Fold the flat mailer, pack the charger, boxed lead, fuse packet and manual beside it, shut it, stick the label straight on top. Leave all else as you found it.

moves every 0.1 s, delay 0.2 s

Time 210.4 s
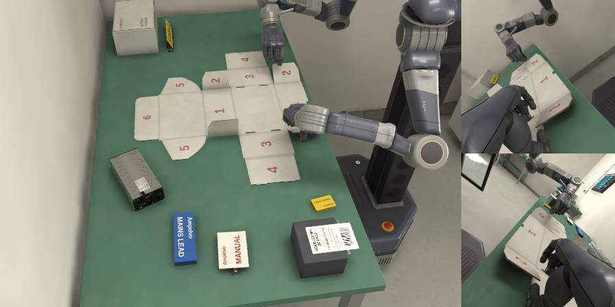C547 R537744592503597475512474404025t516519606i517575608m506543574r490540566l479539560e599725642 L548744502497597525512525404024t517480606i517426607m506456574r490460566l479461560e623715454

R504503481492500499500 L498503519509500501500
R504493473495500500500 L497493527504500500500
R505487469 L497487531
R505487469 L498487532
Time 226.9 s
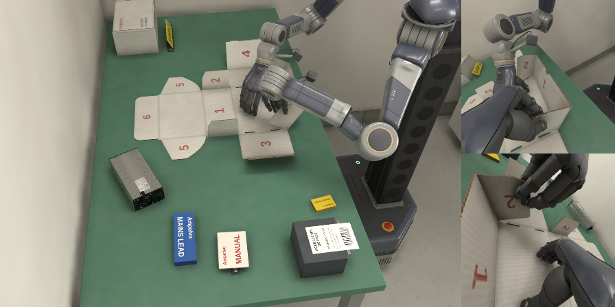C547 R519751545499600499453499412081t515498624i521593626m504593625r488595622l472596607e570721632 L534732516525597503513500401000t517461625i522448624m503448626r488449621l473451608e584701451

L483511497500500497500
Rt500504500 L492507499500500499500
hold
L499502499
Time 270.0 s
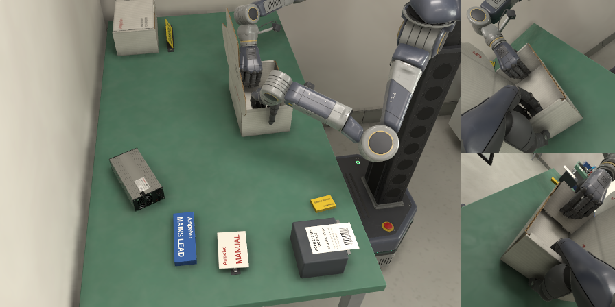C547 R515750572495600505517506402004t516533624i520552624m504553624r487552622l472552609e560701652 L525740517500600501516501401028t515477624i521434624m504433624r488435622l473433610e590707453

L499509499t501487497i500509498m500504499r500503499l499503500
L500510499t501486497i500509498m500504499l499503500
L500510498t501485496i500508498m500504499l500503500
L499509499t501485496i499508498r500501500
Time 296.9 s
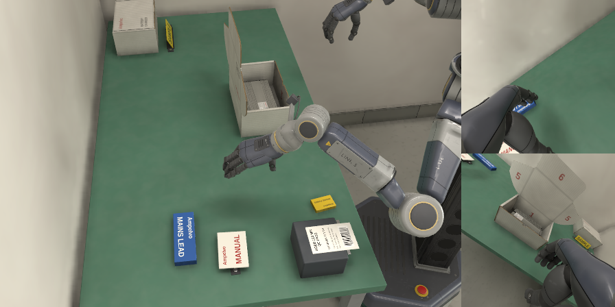C547 R585703570501600499401501485050t515514624i521579626m504579625r488580621l473582609e667687616 L504718439492599513600507503096t515512623i521396625m504394626r487393622l472395602e594701395

L461506466495496498500e477478503
L461506467495496498500e475479507
L461506467496497498500e473479511
L461506467496497498500e471477516
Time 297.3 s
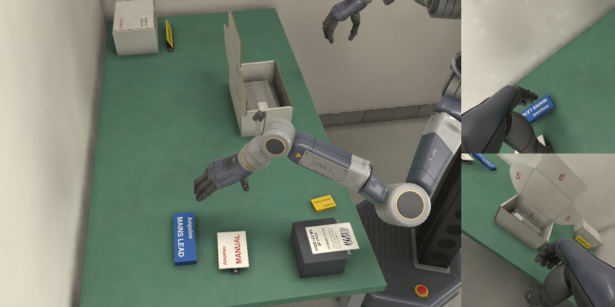C547 R585702570501600499401501485050t515514624i521579626m504579625r488580621l473582609e667687616 L486721424496600506600503508096t515512623i521396625m504394626r487393622l472395602e583692396

L464506469495497498500
L478503481
hold
hold
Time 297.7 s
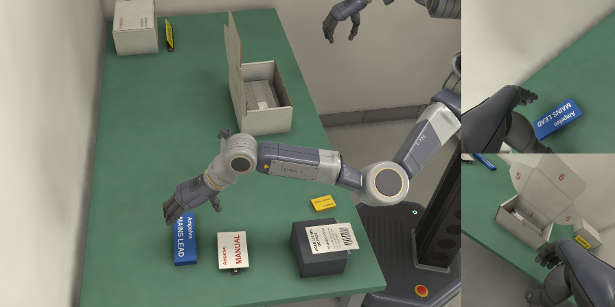C547 R585703570501600499401501485050t515514624i521579626m504579625r488580621l473582609e667687616 L470724410501600501599499512096t515512623i521396625m504394626r487393622l472395602e572682403

hold
hold
hold
L501501500
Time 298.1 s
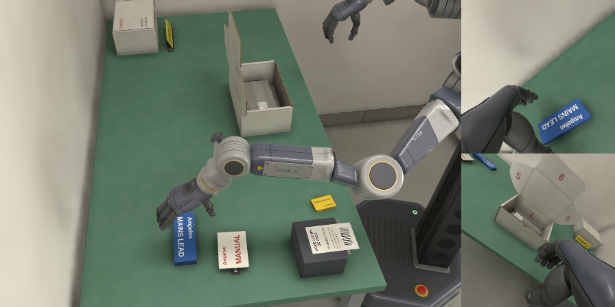C547 R585702570501600499401501485050t515514624i521579626m504579625r488580621l473582609e667687616 L469724410500600500599500512096t515512623i521396625m504394626r487393622l472395602e573683403

hold
hold
hold
hold
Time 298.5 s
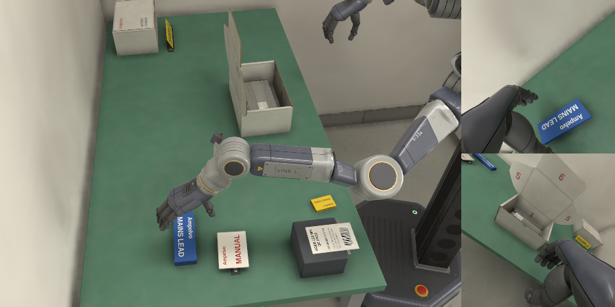C547 R585703570501600499401501485050t515514624i521579626m504579625r488580621l473582609e667687616 L469724410500600500599500512096t515512623i521396625m504394626r487393622l472395602e573683403

B503500499
B509499496
L500500500 B512498494
B508498496
hold
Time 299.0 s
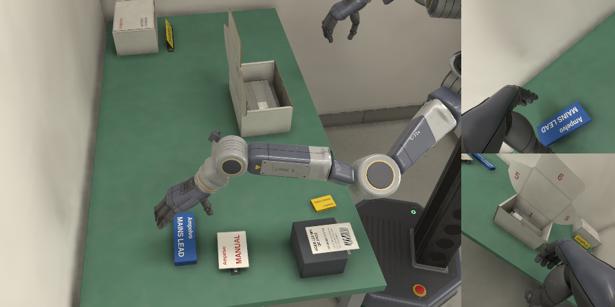C547 R583702572501600499401501486050t515514624i521579626m504579625r488580621l473582609e665687617 L465725412500600500599500511096t515512623i521396625m504394626r487393622l472395602e569683405

hold
hold
hold
hold
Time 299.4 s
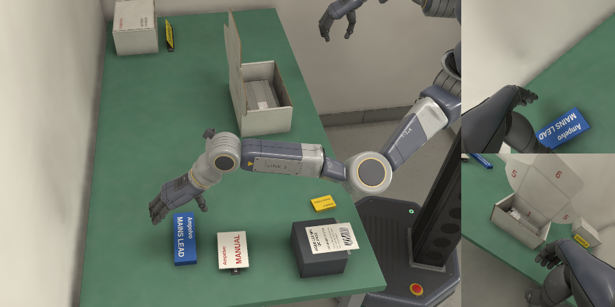C547 R583702572501600499401500487050t515514624i521579626m504579625r488580621l473582609e665687617 L465724413500600500599500511096t515512623i521396625m504394626r487393622l472395602e568683405

hold
hold
hold
hold
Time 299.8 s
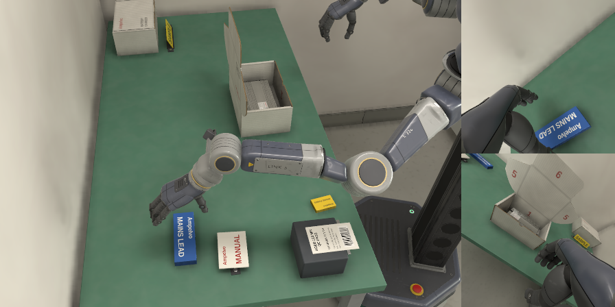C547 R582703573501600499401501487050t515514624i521579626m504579625r488580621l473582609e665687617 L464725413500600500599500511096t515512623i521396625m504394626r487393622l472395602e568683406

hold
hold
hold
hold
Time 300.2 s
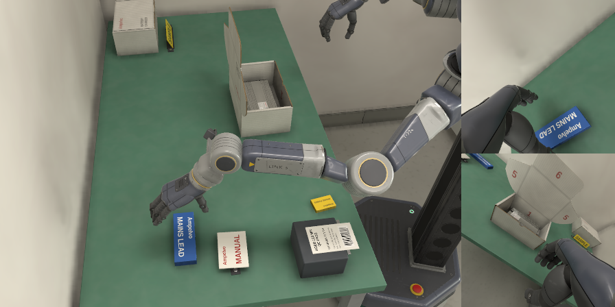C547 R582702573501600499401501487050t515514624i521579626m504579625r488580621l473582609e665687617 L465725413500600500599500511096t515512623i521396625m504394626r487393622l472395602e568683406

L501521499t500489502i500508501m500507500r500508500l500506503
L500544499i500510501m500512500r500512500l500509505
L500550499500499500500
L500543499t500491501i500499500m500499500r500502499l500502501
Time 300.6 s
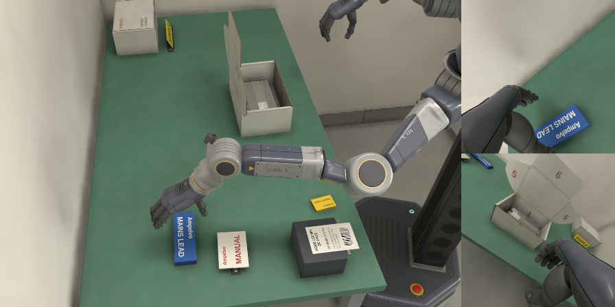C547 R583702573501600499401501487050t515514624i521579626m504579625r488580621l473582609e665687617 L464734413500600500599500511088t515504624i521403627m504400626r487400622l472400605e569687408

L501533499t500499500i500497499m500501500r500501500l500501500
L502523500t500496501i500501500m500502500r500501500l500501500
L502512500t501485500i500511500m500508499
Lt501470499i500515500m500509500
